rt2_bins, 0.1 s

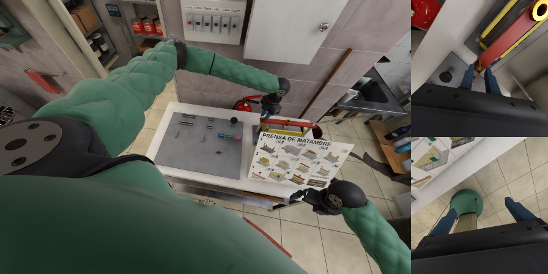R 411 -305 162, 0 0 -100, 0 -100 0, 110. L 786 -2 186, -1 1 -100, -64 -77 0, 24. Base. Head 29 57. Camera 124 29 856, 47 26 -84, 48 -88 -1

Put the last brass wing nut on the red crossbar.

0 128 128 128 128 128 128 0 125 130 134 128 128 126 198 128 128 128 128 128
